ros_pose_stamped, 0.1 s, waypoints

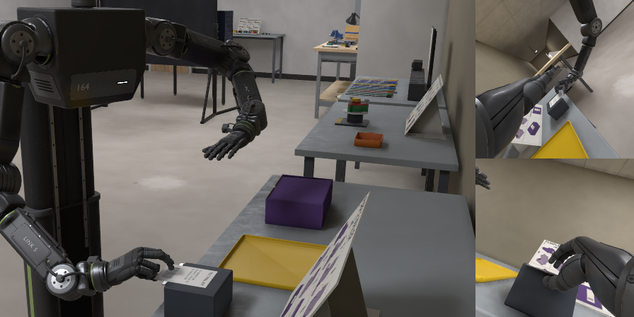R 475 -121 900, 52 75 -41, 47 15 87, 23, tips 13 22 105, 20 57 105, 5 57 106, -8 33 55, -18 33 50. L 339 202 1022, 11 -42 -90, -22 87 -43, 25, tips 47 -87 63, 22 -121 81, 4 -129 86, -14 -122 82, -33 -103 72. Base. Camera 1310 -864 1458, -63 73 -27, 75 66 2
right_pose: {position: {x: 0.4754, y: -0.1210, z: 0.8998}, orientation: {x: 0.371, y: 0.753, z: 0.538, w: 0.083}}
right_gripper: {position: 0.0227}
right_thumb: {thumb_x: 0.0125, thumb_y: 0.0217, thumb_z: 0.1048}
right_index: {index_x: 0.0198, index_y: 0.0571, index_z: 0.1053}
right_middle: {middle_x: 0.0054, middle_y: 0.0571, middle_z: 0.1057}
right_ring: {ring_x: -0.0080, ring_y: 0.0334, ring_z: 0.0552}
right_little: {little_x: -0.0182, little_y: 0.0327, little_z: 0.0497}
left_pose: {position: {x: 0.3385, y: 0.2015, z: 1.0221}, orientation: {x: -0.120, y: 0.968, z: -0.221, w: 0.027}}
left_gripper: {position: 0.0251}
left_thumb: {thumb_x: 0.0466, thumb_y: -0.0873, thumb_z: 0.0627}
left_index: {index_x: 0.0222, index_y: -0.1208, index_z: 0.0812}
left_middle: {middle_x: 0.0040, middle_y: -0.1291, middle_z: 0.0856}
left_ring: {ring_x: -0.0145, ring_y: -0.1215, ring_z: 0.0823}
left_little: {little_x: -0.0333, little_y: -0.1031, little_z: 0.0716}
base: {forward: 0.0000, left: 0.0000, turn_left: 0.000}

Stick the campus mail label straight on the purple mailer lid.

right_pose: {position: {x: 0.4747, y: -0.1210, z: 0.9005}, orientation: {x: 0.372, y: 0.754, z: 0.534, w: 0.084}}
right_gripper: {position: 0.0209}
right_thumb: {thumb_x: 0.0126, thumb_y: 0.0247, thumb_z: 0.1048}
right_index: {index_x: 0.0198, index_y: 0.0546, index_z: 0.1053}
right_middle: {middle_x: 0.0054, middle_y: 0.0541, middle_z: 0.1057}
right_ring: {ring_x: -0.0081, ring_y: 0.0334, ring_z: 0.0553}
right_little: {little_x: -0.0181, little_y: 0.0327, little_z: 0.0498}
left_pose: {position: {x: 0.3379, y: 0.2011, z: 1.0219}, orientation: {x: -0.119, y: 0.968, z: -0.221, w: 0.028}}
left_gripper: {position: 0.0263}
left_thumb: {thumb_x: 0.0463, thumb_y: -0.0877, thumb_z: 0.0619}
left_index: {index_x: 0.0223, index_y: -0.1201, index_z: 0.0819}
left_middle: {middle_x: 0.0039, middle_y: -0.1296, middle_z: 0.0847}
left_little: {little_x: -0.0335, little_y: -0.1037, little_z: 0.0711}
base: {forward: 0.0002, left: -0.0006, turn_left: -0.001}
